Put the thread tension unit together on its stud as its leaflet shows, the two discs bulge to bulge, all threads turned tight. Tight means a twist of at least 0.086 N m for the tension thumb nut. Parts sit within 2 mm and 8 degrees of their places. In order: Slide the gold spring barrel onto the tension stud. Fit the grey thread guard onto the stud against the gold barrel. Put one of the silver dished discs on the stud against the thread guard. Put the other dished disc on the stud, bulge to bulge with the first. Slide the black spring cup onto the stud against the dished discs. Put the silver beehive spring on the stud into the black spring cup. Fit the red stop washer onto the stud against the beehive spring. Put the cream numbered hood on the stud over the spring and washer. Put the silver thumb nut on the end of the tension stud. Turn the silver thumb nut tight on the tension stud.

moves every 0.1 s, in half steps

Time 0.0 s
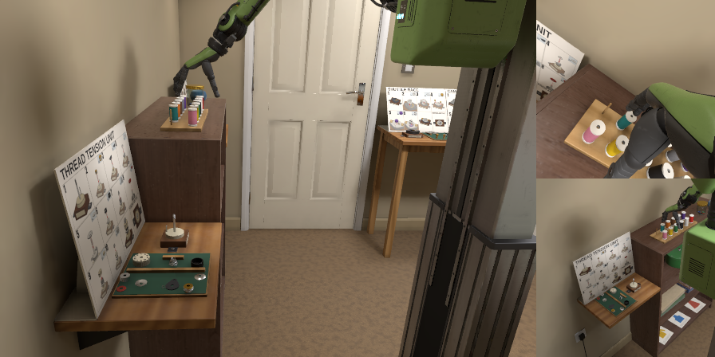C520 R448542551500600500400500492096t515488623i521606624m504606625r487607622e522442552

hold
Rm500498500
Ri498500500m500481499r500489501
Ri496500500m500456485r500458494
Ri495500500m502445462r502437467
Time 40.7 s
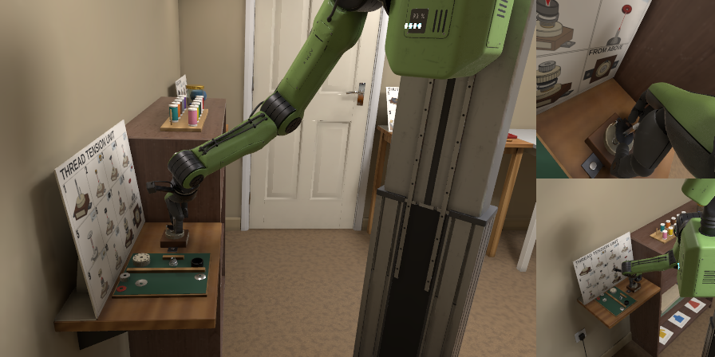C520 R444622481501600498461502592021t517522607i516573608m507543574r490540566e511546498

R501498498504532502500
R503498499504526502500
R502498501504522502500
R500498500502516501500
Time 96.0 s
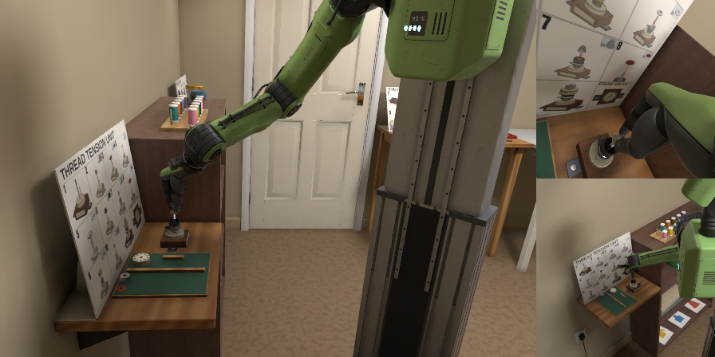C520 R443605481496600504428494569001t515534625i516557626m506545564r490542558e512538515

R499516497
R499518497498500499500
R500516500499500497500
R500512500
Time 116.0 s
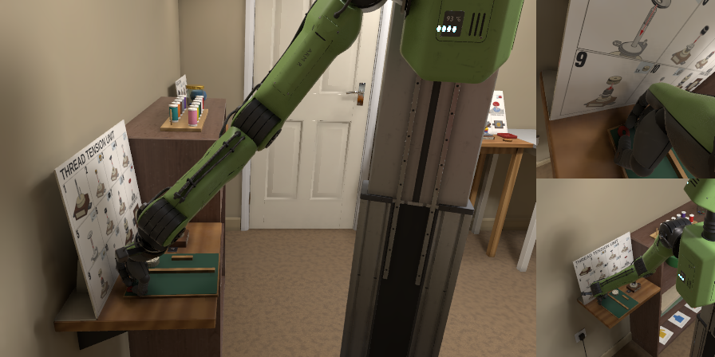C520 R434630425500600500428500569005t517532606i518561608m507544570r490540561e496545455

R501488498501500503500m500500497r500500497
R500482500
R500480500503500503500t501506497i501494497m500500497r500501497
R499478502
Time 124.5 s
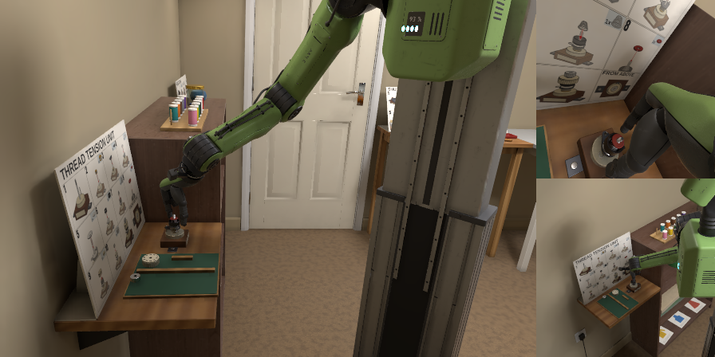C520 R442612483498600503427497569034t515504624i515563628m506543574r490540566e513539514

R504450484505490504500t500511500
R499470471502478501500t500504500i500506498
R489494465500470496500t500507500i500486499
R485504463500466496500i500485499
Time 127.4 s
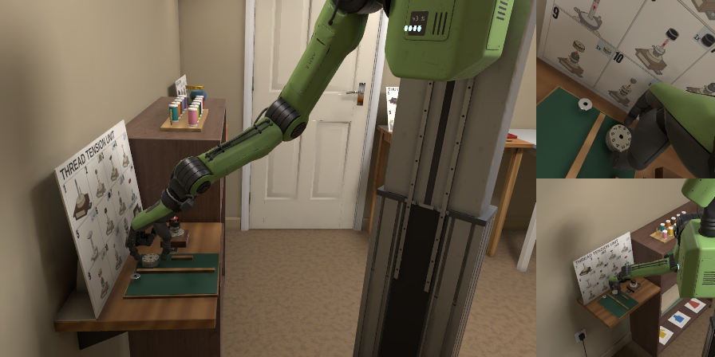C520 R436624451500600500400501496028t515517624i515577625m506543574r490540566e514549496

R500510500
R500504500500500500500
hold
hold
Rt500502500i500496500
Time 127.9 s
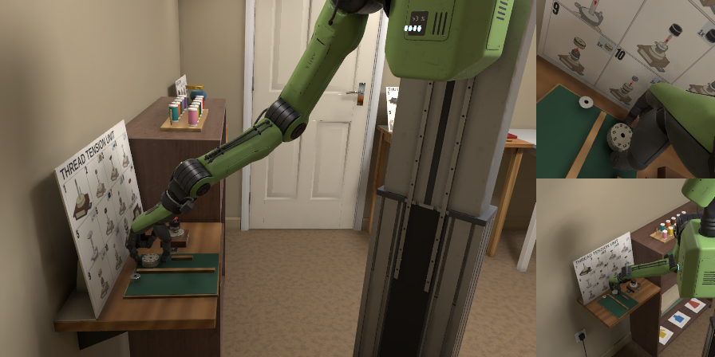C520 R436625451501600500400501496028t515517624i515577625m506543574r490540566e514549495

Rt500503500i500495500
hold
Rt500504500i500496500
Ri500496500
Rt500504500i500496500
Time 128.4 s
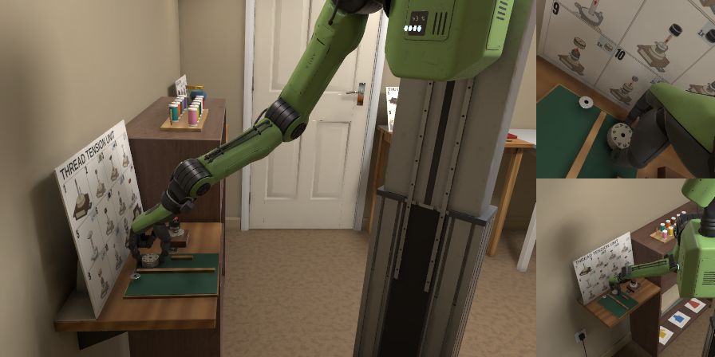C520 R436625451501600500400501496022t515520624i515571625m506543574r490540566e514549495

Rt500501500i500498500
Rt500505499i501494499m500500499r500501499
Rt500510498i501490498m500500497r500500497
Rt500511498i501489497
Rt500512498i501488497m500500497r500500497
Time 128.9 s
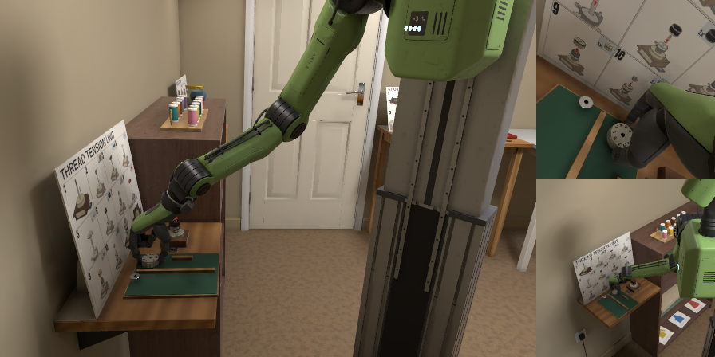C520 R436625451501600500400501496019t515522624i515570625m507543572r490540563e514549495

Rt501512498m500500497r500500497
Rm500500497r500500497
R500492500m500500497r500500497
R500484500499500502500
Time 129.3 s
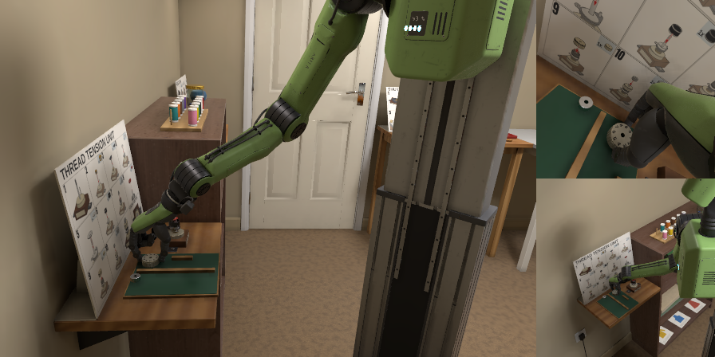C520 R436625451501600500400501496019t515522624i515569625m507543568r490540560e514549495

R500472500501500503500m500500497r500501497
R501468498501500503500
R501478498i502489498m500500497
Rm500501498r500501499
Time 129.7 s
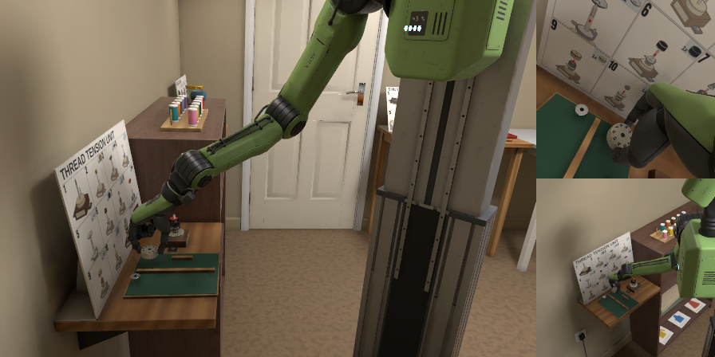C520 R436619451499600501400499496019t515522624i515569625m507544565r490541557e514548498

hold
hold
R503480512500506500500t501507499i501492499m500501499r500501499
R508458527501514503500t500504499i500495499m500501500r500501500
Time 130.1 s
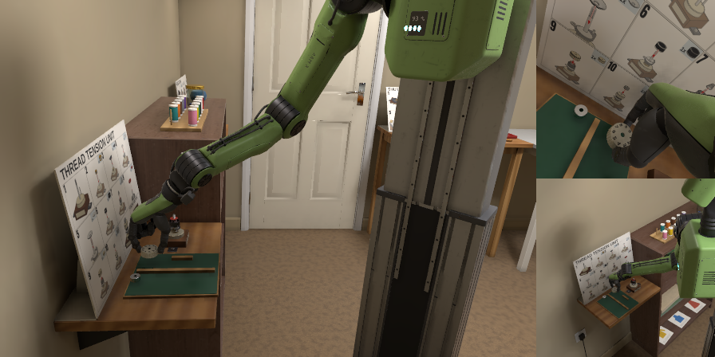C520 R436619451499600501400499497019t515522624i515570625m507544564r490542556e514547500

R512442542501520503500m500500502r500500502
R514438549501526503500t500506499i500493498
R514448549501530503500t501508499i501493499
R511466546502532501500t501510498i502492498m500500499r500500499
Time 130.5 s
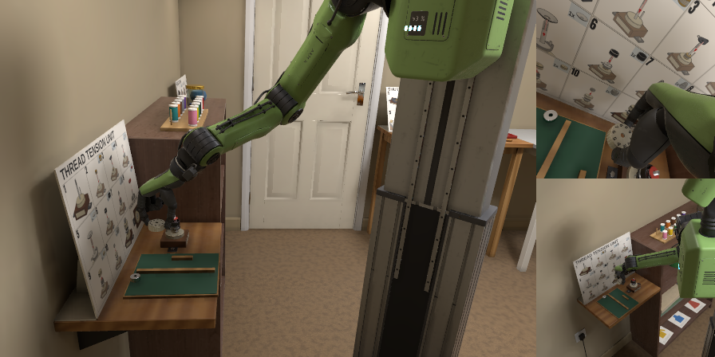C520 R438607460496600502401496513021t515521624i514569625m507545565r490542558e512540511

R511482541502532501500t501511498i502491498
R510490539500534500500i501489498m500500498r500501498
R509496536500534500500t500507499i500493499
R509498536500534500500
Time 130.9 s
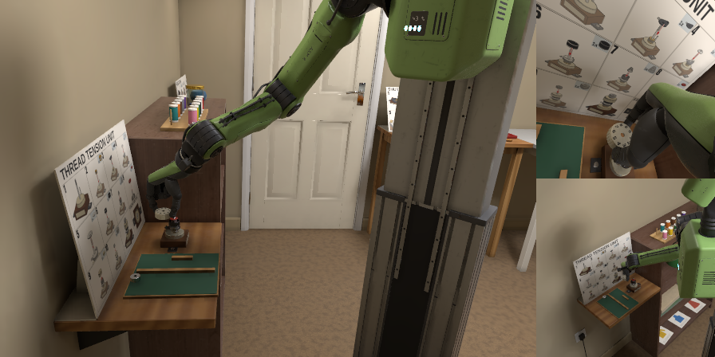C520 R440603470497600503408496540020t515522624i515570625m507545563r490543556e511538515

R509498534502534501500r500500501
R509500534502532501500m500500501
R508502532501532503500
R506504531501530503500
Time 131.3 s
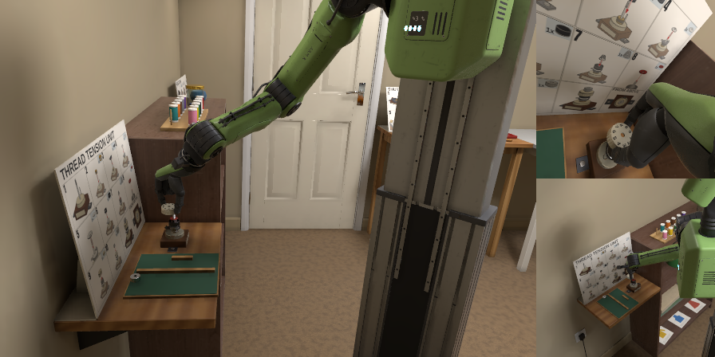C520 R442603477496600504421495560020t515522624i514570625m507545564r490543557e511537515

R504510521500520500500
R503516512498512499500
R502512505
hold
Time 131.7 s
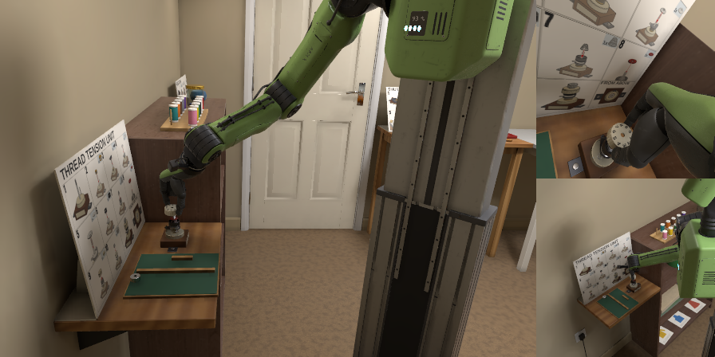C520 R443606480496600504428495569020t515522624i514570625m507545564r490543557e512538514

R500500500
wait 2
R504502502
R507506503
R506512502498500499500
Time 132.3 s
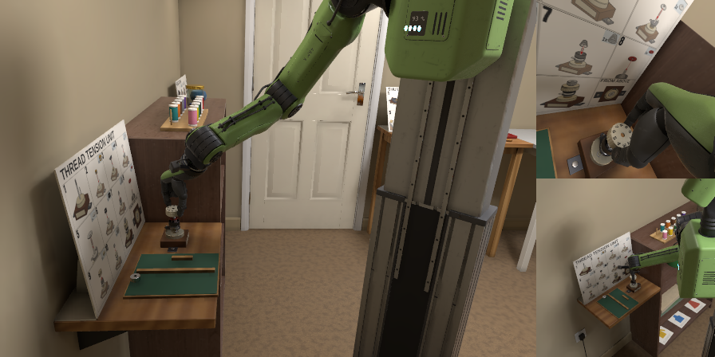C520 R444607481497600503427495569020t515522624i514570625m507545564r490543557e512538515

R502518501499500497500
R500520500499500497500
R498518499498500499500
R500514500498500499500
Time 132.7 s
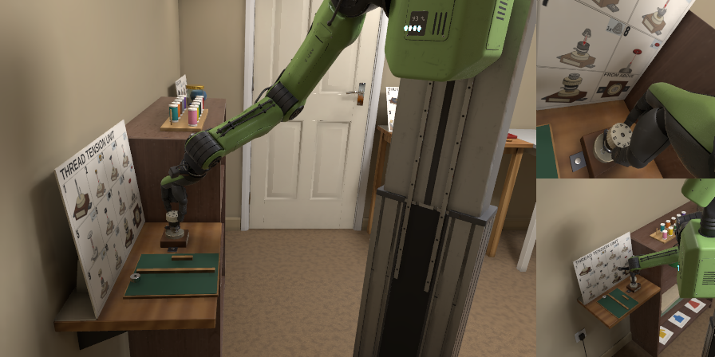C520 R444611481498600502427497569020t515522624i514570625m507545564r490543557e513540513

R502512501
hold
R500502500500500500500
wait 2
R500502500
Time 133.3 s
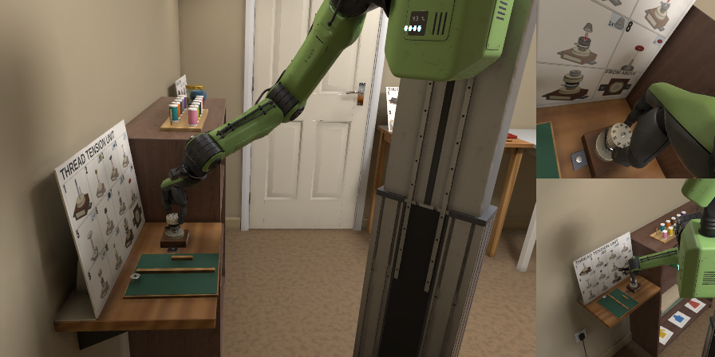C520 R444612481499600501427498569020t515522624i514570625m507545564r490543557e513540513

R500504500
hold
R501500498500500500500t499507499i502492498
hold
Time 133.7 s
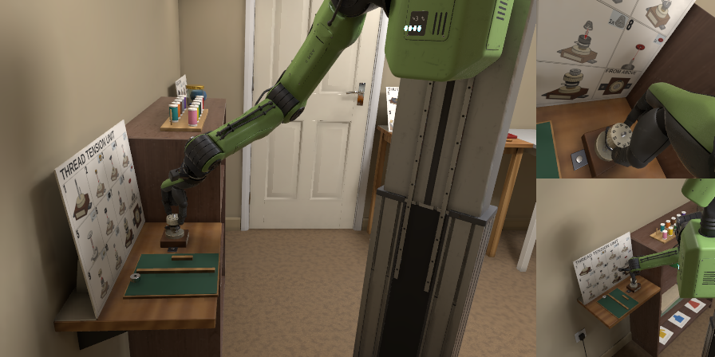C520 R444613481499600501427498569020t515522624i515570625m507545564r490543557e513540512

hold
hold
hold
hold
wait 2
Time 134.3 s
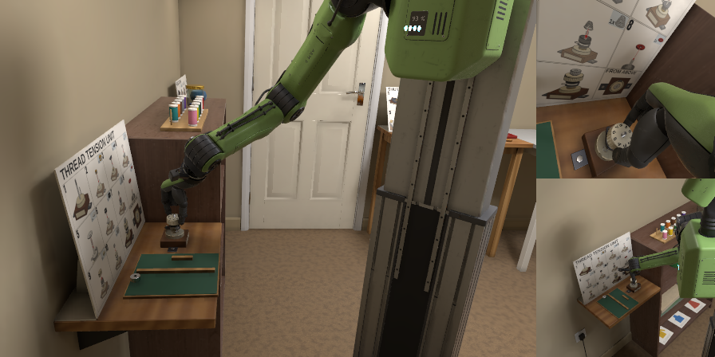C520 R444613481499600501427499569020t514522624i515570625m507545564r490543557e513540512

Rt500504499i500496499
Rt501500500i500499500
Rt500498500i500501500
Rt500497500i500503500
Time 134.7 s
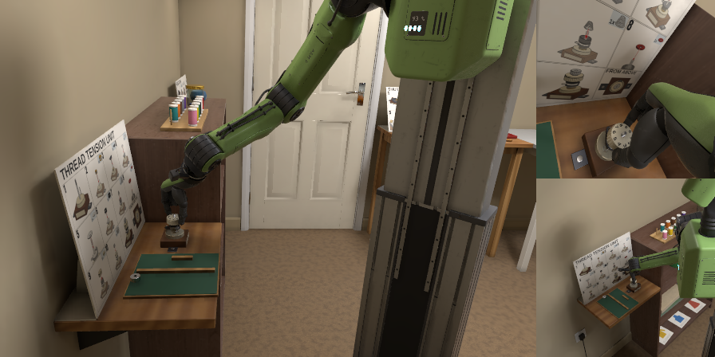C520 R444613481499600501427499569022t514521624i515571625m507545564r490543557e513540512

Rt499496500i500504500
Rt500496500i500505500m500499503r500499502
Ri500504500m500499506r500499505
Rt501499500m500499507r500498506
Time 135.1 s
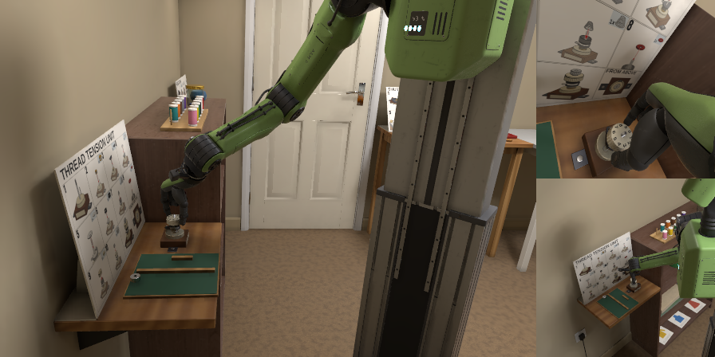C520 R444613481499600501427499569028t514516624i515576625m507544567r490542559e513540512

Rm500500506r500498506
Ri500501500
Rm500500502
Rm500500502r500500501
Rr500500501
hold
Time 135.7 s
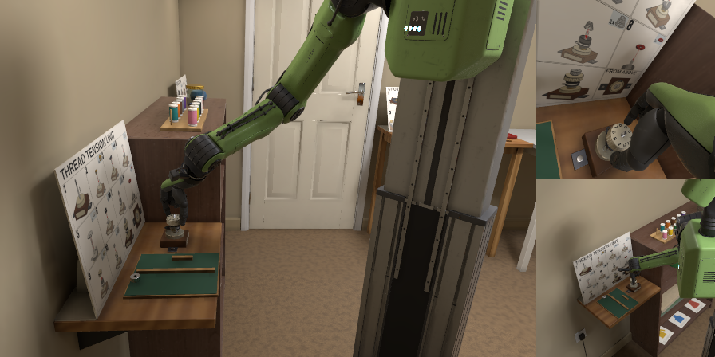C520 R444613481499600501427499569029t515516624i515577625m507543574r490540566e513540512

hold
R501474498503500503500t500505500i500495500
R502452496505500504500
R498448488505494504500t500505500i500495500
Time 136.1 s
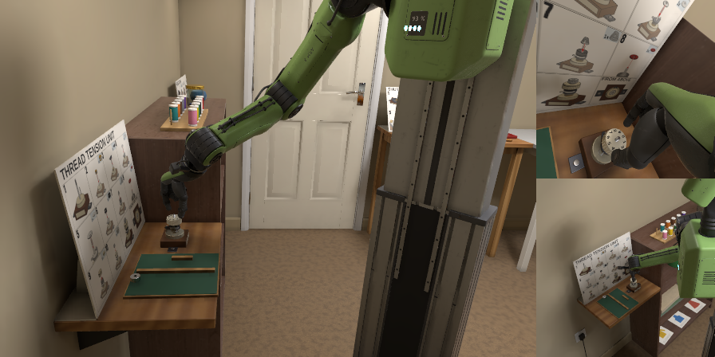C520 R444606480497600503427495568023t515520624i515573625m507543574r490540566e513539514

R495460476504484502500t500504500i500495500
R491478459501474498500t500504500
R488496447498468495500t500504500i500497500
R486508440496464494500t501506499i501494499m500500499
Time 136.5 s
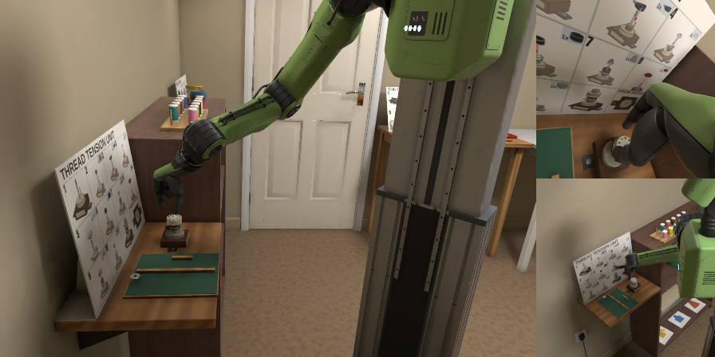C520 R442603471498600503415497553016t515525624i515569625m507543574r490540566e511538514

R485512437496464494500t500501500i500499500m499500500
R486516435495464496500t500505499i500495499m500500499r500500499
R485520433497462497500t499499501i499502501m500500501r500500501
R485524433497462497500
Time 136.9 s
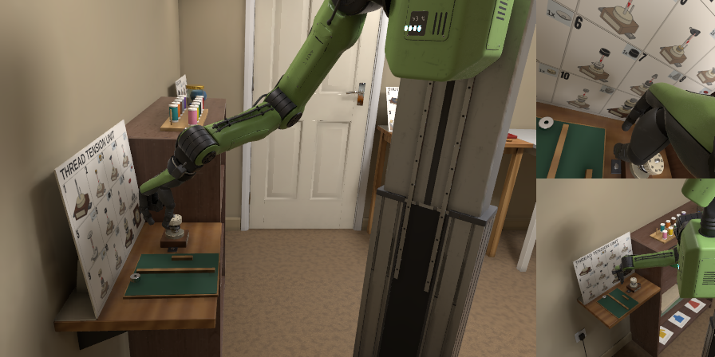C520 R439606457501600501404501527012t515527624i515567625m507543574r490540566e512543506

R484526430498464499500r500500501
R484526430498464499500t500499500
R485526428499464502500
R487526429499464502500
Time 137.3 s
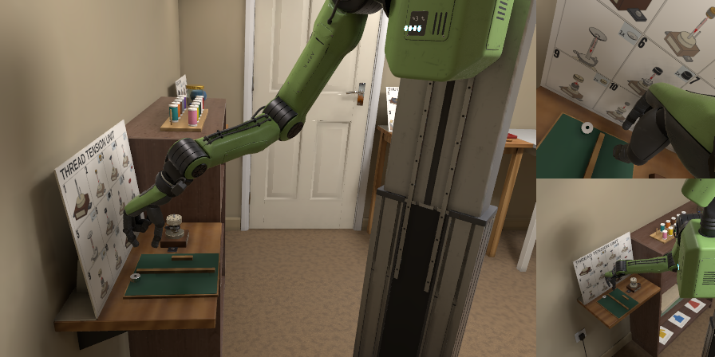C520 R435612442501600500400501501015t515526625i515568626m507543575r490540567e512548495

R487524434500466504500
R488518447500472504500
R491512464501482503500
R497506481499490502500
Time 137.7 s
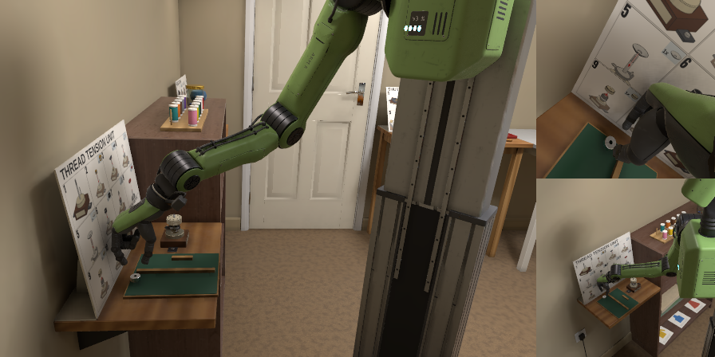C520 R433616432499600501401499483015t515526625i515568626m507543575r490540567e511551485

hold
hold
hold
hold
hold
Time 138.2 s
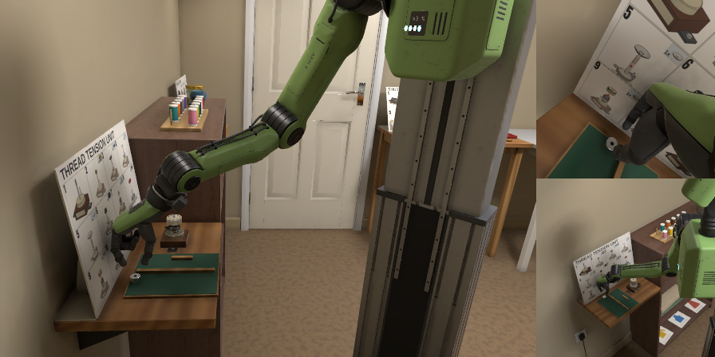C520 R433616432498600501402499482015t515526625i515568626m507543575r490540567e511551485

R500500500
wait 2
R498518499
R498534499499500497500
R501536498
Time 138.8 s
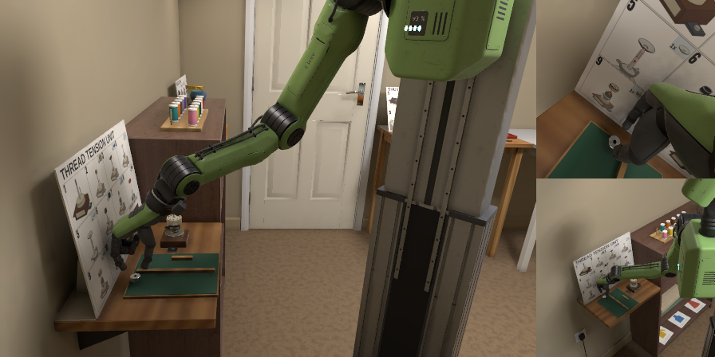C520 R433619432499600500402500482015t515526625i515568626m507543575r490540567e511551483

R501526498
R500520500500500500500
R500516500500500500500
R502512501
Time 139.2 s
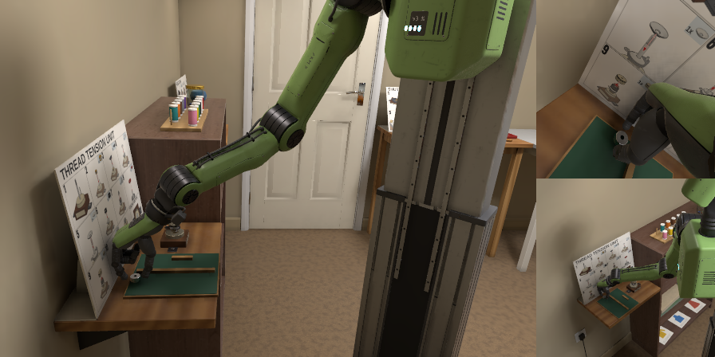C520 R433624432501600500402501482015t515526625i515568626m507543575r490540567e511551480

R500504500500500500500
hold
hold
Rt500505500i500494500
Rt500506500i500493500
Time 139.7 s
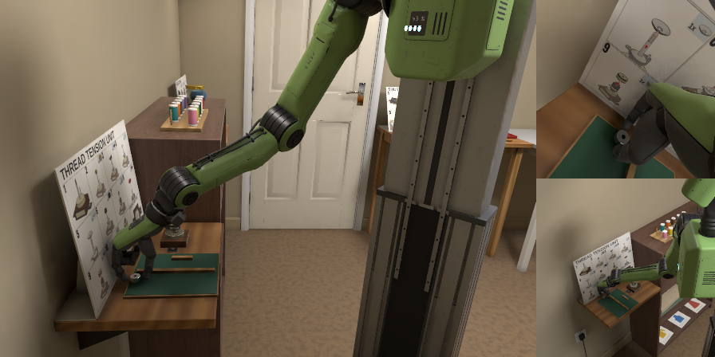C520 R433625432501600500402501482014t515527625i515567626m507543575r490540567e511551480

Rt500506500i500493500
Rt500505500i501492500
Rt501504499i501494498m500500499r500500499
Rt501509497i502489496m500500497r500500497
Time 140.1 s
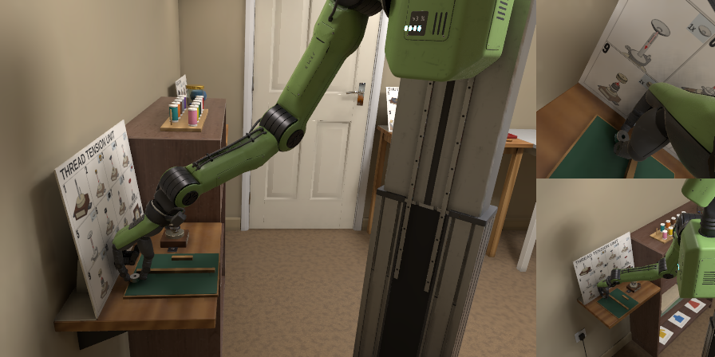C520 R433625432501600500402501482007t515530625i515562627m507543575r490540566e511551480

Rt502515495i503485494
Rt501516495m500500497r500500497
Rt501516495m500500497r500500497
Rm500500497r500500497
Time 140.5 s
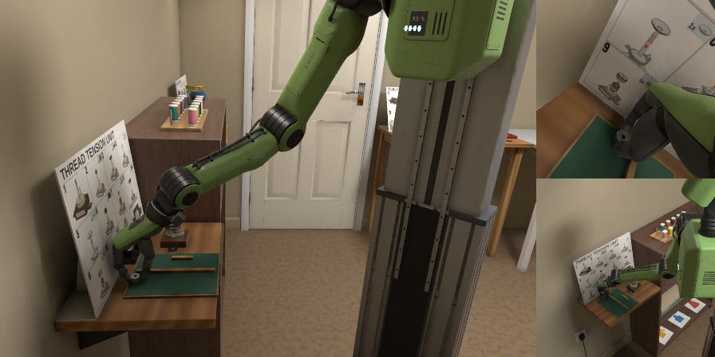C520 R433625432501600500402501482006t515531624i516561626m507544571r490540562e511551480

Ri502485495m500500497r500500497
R500492500
R500484500m500500497r500501497
R500474500501500503500
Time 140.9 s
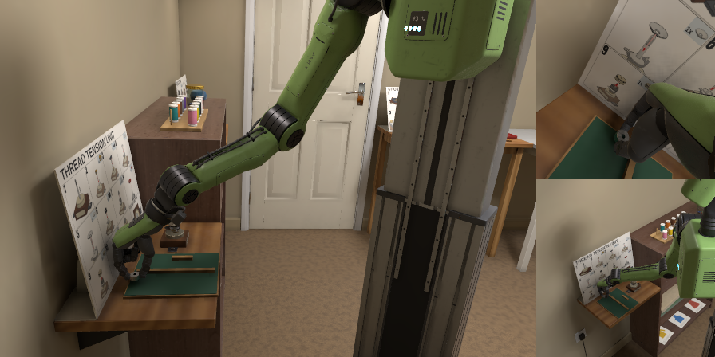C520 R433623432500600500402500482006t515531624i516561626m507544568r490540559e511551481

R501468498t502515496m500500497r500501498
R500476500
Rm500500497r500501498
hold
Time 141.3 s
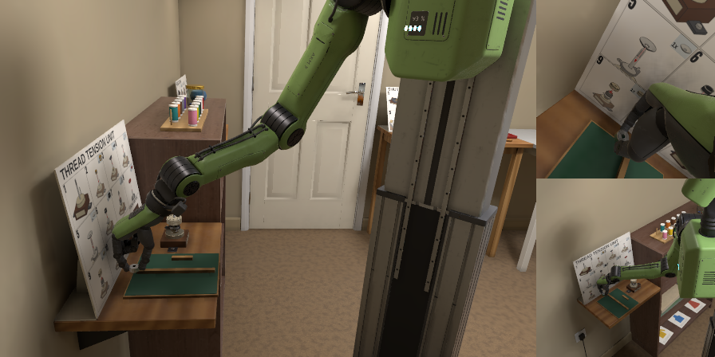C520 R433619432499600501402499482006t515531624i516561626m507544564r490542556e511551483

R501500498
Rt502515495m500501499r500501500
hold
R503494512499500502500
R508482532495502507500
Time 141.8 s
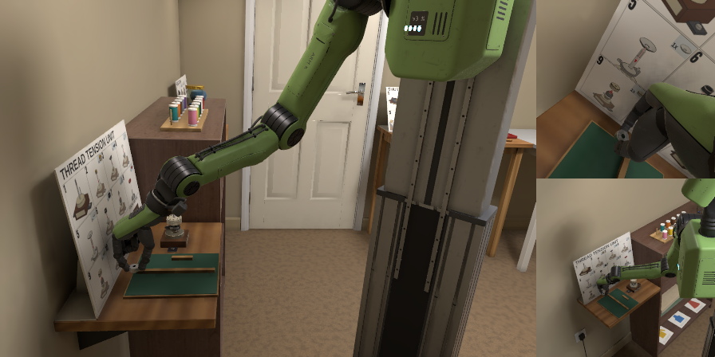C520 R433618432499600500402499482006t516531624i516561626m507545562r490543556e511551484

R514472554493504510500
R516462570491504511500
R517458577491502511500
R519458578493500510500
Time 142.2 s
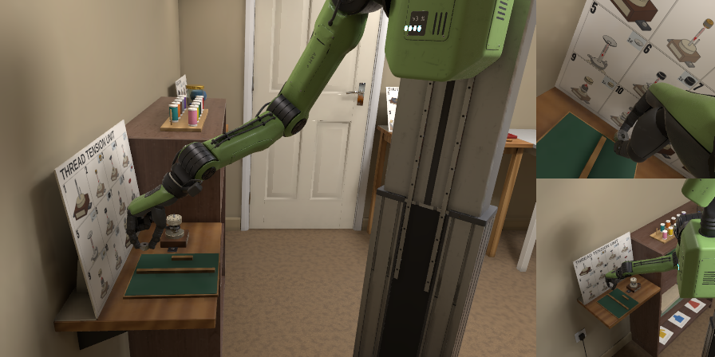C520 R436611446490599495402490485006t516531624i516561626m507545562r490543556e514546504

R519462578
R519466578501498503500
R519472582502500501500
R519484584502502496500
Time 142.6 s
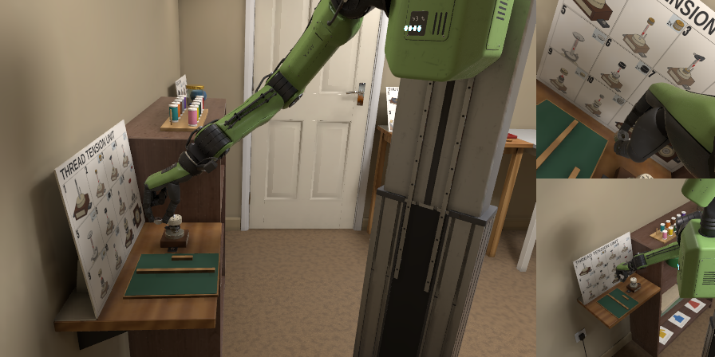C520 R439604461487599494402486484006t516531624i516561626m507545562r490543556e512530524

R519494582503506493500
R517500577505506493500
R513508557505506493500
R508518532
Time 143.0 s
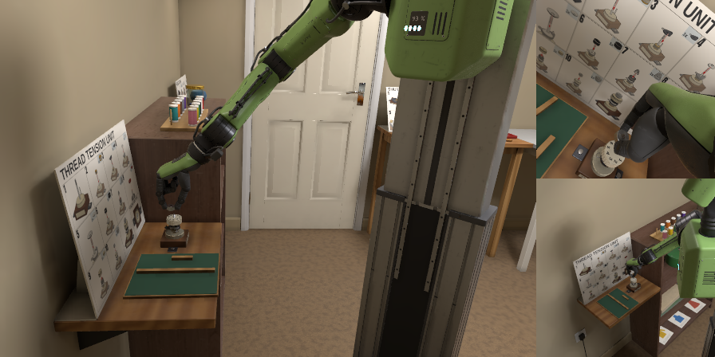C520 R443603479492600497401491488006t516531624i516561626m507545562r490543556e508516533

R505518513503502499500
R503508503503500499500
R502502501
hold
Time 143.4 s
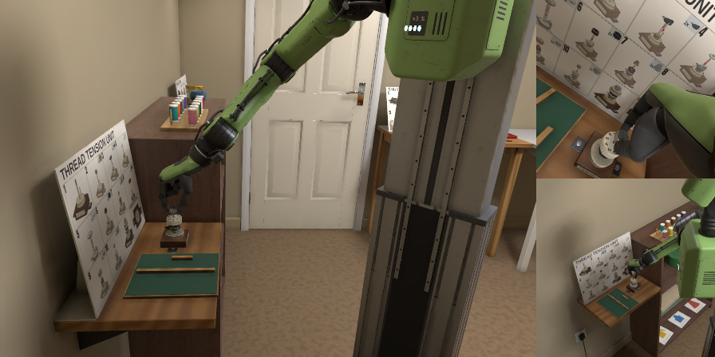C520 R443606480493600498401492489006t516531624i516561626m507545562r490543556e509517533

hold
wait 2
R499500497
hold
R501500498
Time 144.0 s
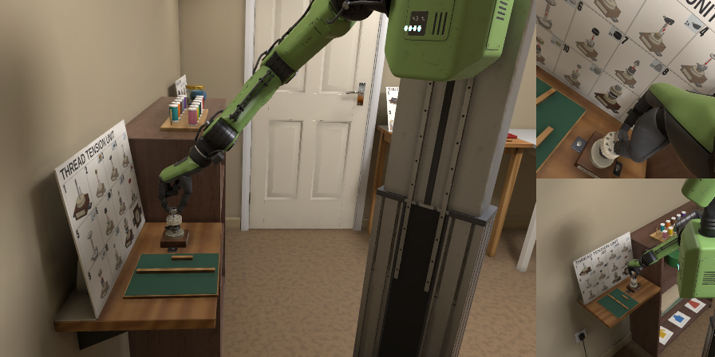C520 R443606480493600498401492489006t516531624i516561626m507545562r490543556e509518533

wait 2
R502502501
R502504501
R502506501
R502508501
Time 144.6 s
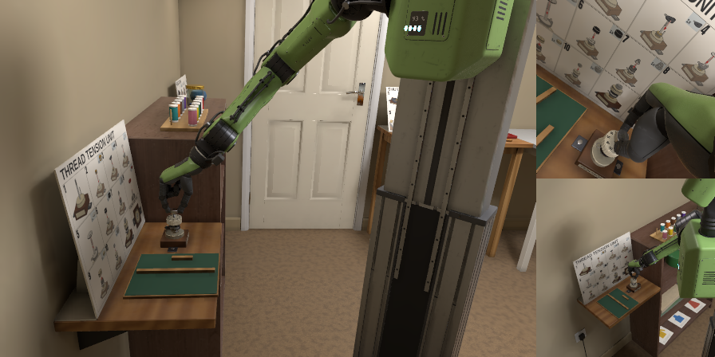C520 R444607480493600498401493489006t516531624i516561626m507545562r490543556e510519533

R500508500
R501508498502500501500
hold
R503502499500500500500
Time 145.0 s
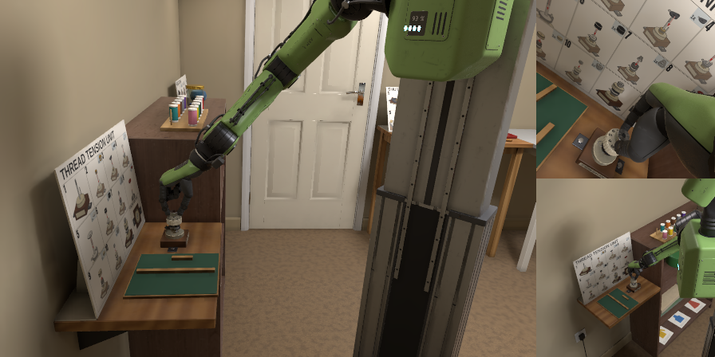C520 R444608480493600499401493489006t515532624i516562626m507545562r490543556e511521532

hold
Rt503513496
R500500500500502500500
R500500500500514500500
R501498498501530498500
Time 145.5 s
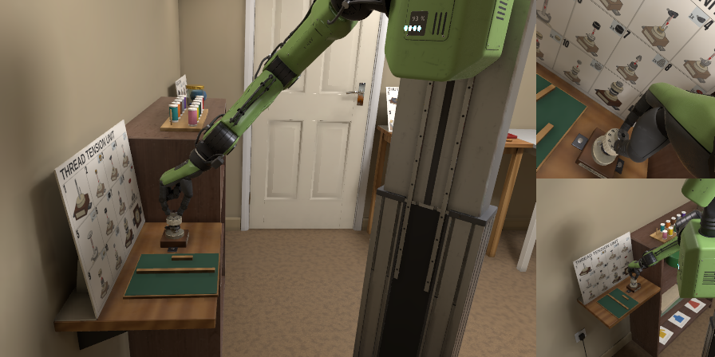C520 R444608480493600499401493490006t516532624i516562626m507545562r490543556e511521531

R502498496501548498500
R500500496502562496500
R500500496502568496500
R499498497499570497500
